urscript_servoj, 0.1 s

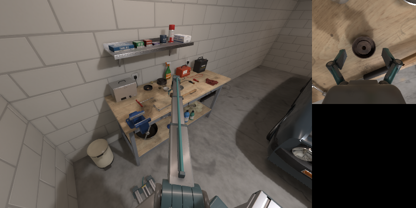R joints 42 89 268 267 3 -78 -15, 830 -688 42, 18 -10 -98, -46 -89 1, 93. Torso joints 690. Base. Camera 25 121 791, 64 -44 -63, -57 -82 0
servoj([0.7337, 1.5554, 0.268, 0.267, 0.0474, -1.3584, -0.2626])
rq_move(8)
set_torso([0.690])
set_base([0.000, 0.000, 0.0000])

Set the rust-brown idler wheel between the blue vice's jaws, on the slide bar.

servoj([0.7305, 1.5404, 0.271, 0.270, 0.0476, -1.3422, -0.2601])
rq_move(25)
